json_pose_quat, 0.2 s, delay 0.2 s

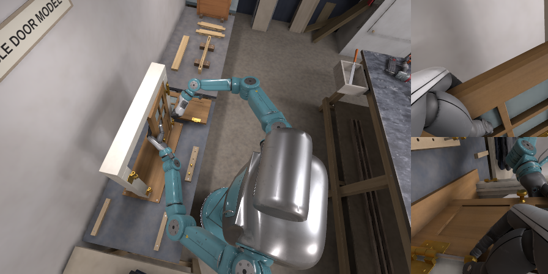R 584 -322 188, 61 10 -79, -18 98 0, 2, tips 15 33 124, 16 56 126, 6 44 64. L 584 -182 319, 16 -91 37, -98 -18 -2, 0, tips 14 -40 124, 21 -51 125, 6 -52 125. Base. Camera 269 191 1098, 9 -44 -89, -94 -34 7
{"right": {"position": [0.584, -0.322, 0.188], "rotation": [0.324, -0.085, 0.942, 0.027], "gripper": 0.002, "thumb": [0.015, 0.033, 0.124], "index": [0.016, 0.056, 0.126], "middle": [0.006, 0.044, 0.064]}, "left": {"position": [0.584, -0.182, 0.319], "rotation": [0.527, 0.425, -0.363, 0.640], "gripper": 0.000, "thumb": [0.014, -0.040, 0.124], "index": [0.021, -0.051, 0.125], "middle": [0.006, -0.052, 0.125]}, "base": [0.000, 0.000, 0.000]}

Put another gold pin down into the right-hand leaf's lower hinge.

{"right": {"position": [0.585, -0.320, 0.172], "rotation": [0.307, -0.088, 0.947, 0.026], "gripper": 0.000, "thumb": [0.016, 0.042, 0.122], "index": [0.017, 0.048, 0.123]}, "left": {"position": [0.584, -0.182, 0.322], "rotation": [0.532, 0.418, -0.360, 0.643], "thumb": [0.022, -0.075, 0.104], "index": [0.018, -0.027, 0.112], "middle": [0.005, -0.039, 0.118]}}
